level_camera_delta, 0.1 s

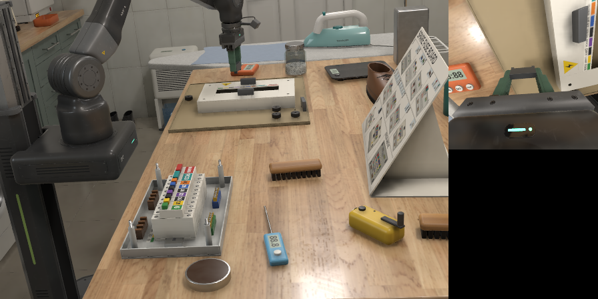R -11 519 1999, 0 100 0, -33 0 -95, 47. Base. Camera 1460, -4 38 92, 100 10 0

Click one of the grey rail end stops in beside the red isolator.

R497464477500504500490 B500500500
